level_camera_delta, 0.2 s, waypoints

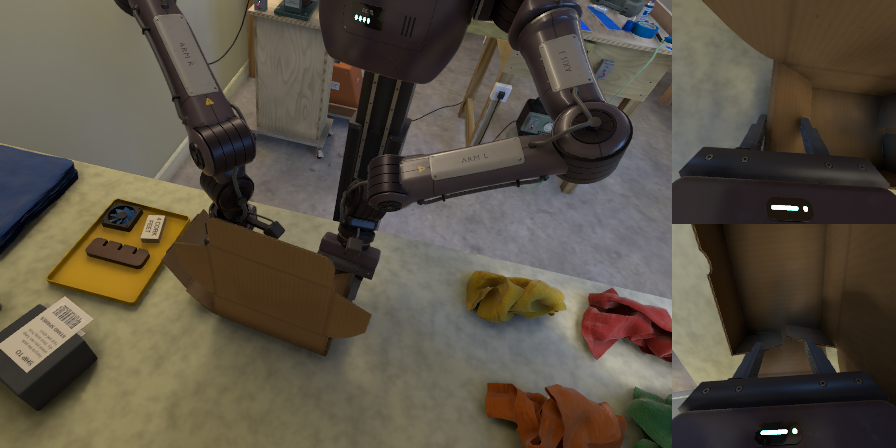R -120 658 471, 0 100 -1, -31 -1 -95, 59. L 78 675 414, -19 85 -48, -95 -4 31, 48. Base. Camera 741, 9 74 67, 99 -12 0

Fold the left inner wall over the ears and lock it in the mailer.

R499512503501500500501 L500512491495500497486 B500500500
